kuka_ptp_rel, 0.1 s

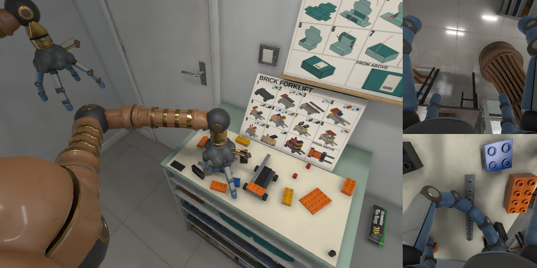R joints -10 79 100 122 105 88 -27, 396 -604 18, 0 0 -100, -6 100 0, 2, tips 0 -11 163, 134 0 167, 0 11 163, -135 0 166. L joints 3 104 -85 63 -80 101 -28, 745 -119 335, 0 0 -100, 0 -100 0, 195, tips 0 110 179, 110 0 179, 0 -110 179, -110 0 179. Torso joints 306. Base. Camera -73 -448 748, 69 -14 -71, -29 -95 -9

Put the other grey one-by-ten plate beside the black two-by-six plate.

R: GRIP(0.0)
R: SET_index({index_x -2.3, index_y 0.0, index_z 1.7})
R: SET_ring({ring_x 2.5, ring_y 0.0, ring_z 2.0})
